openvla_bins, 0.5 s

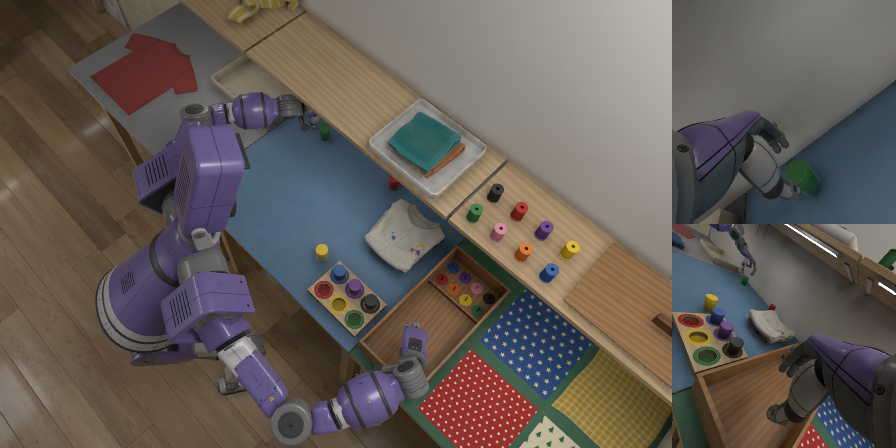R 193 330 1471, 3 35 94, 26 -91 33, 52, tips 15 13 125, 24 80 125, 6 81 125, -10 41 66. L -43 -366 1938, 13 35 93, -76 64 -14, 53, tips 15 -13 125, 24 -80 125, 7 -81 125, -10 -41 66. Base. Camera 2353, 1 -47 -88

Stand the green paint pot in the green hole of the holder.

128 128 128 128 128 128 139 128 128 128 128 128 128 128 128 128 128 128 128 129 131 135 128 128 128 140 128 128 128 128 128 128 128 128 128 128 128 128 128 128 128
